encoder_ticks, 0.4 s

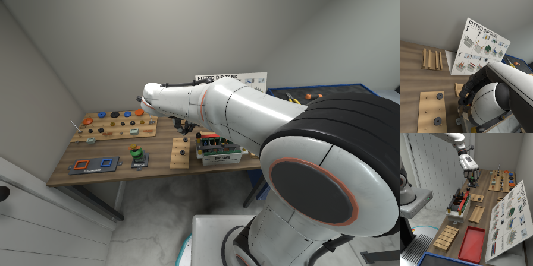R joints -40 2 115 -61 70 76, 514 225 175, -1 0 -100, 83 -56 -1, 15, tips 21 48 176, 33 86 178, 8 83 178, -14 60 80, -31 59 72. Torso joints 496. Base. Camera 19 158 710, 66 0 -75, 1 -100 0
1592,2071,3354,1354,2845,2909,15,21,48,176,33,86,178,8,83,178,-14,60,80,-31,59,72,496,0,0,2048

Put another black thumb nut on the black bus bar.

1678,1916,3489,1543,2553,2559,0,23,72,168,31,74,174,8,72,173,-14,60,80,-31,59,72,496,0,0,2048
